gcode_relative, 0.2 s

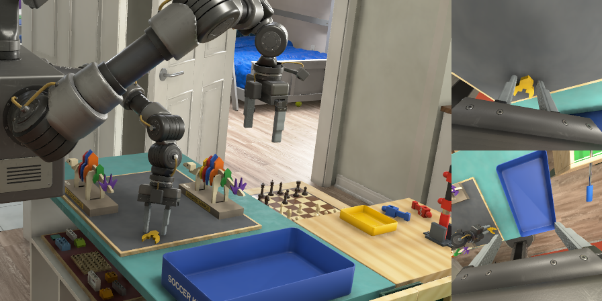R 566 -264 1165, 0 0 -100, 0 -100 0, 110. L 462 56 787, -20 -24 -95, 76 -65 0, 40. Camera -279 -1478 1577, 50 81 -30, 86 -50 9

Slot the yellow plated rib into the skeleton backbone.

T2 G91 G1 X0.1 Y-0.1 Z-0.4 A0.0 B0.0 C0.0 S14.5
